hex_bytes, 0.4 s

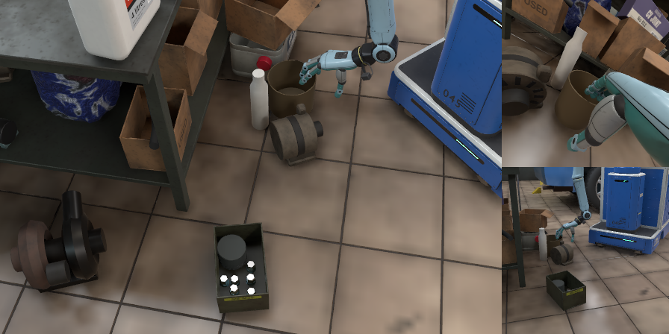R 181 1484 1362, -28 96 -2, -92 -26 29, 107, tips 18 -4 148, 25 120 149, 5 120 149, -15 120 145, -32 80 131. Camera 1604, -3 82 57, 100 4 0

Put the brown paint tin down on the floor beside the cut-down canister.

870845470800800800110800800800800800800800800800800800800800800800
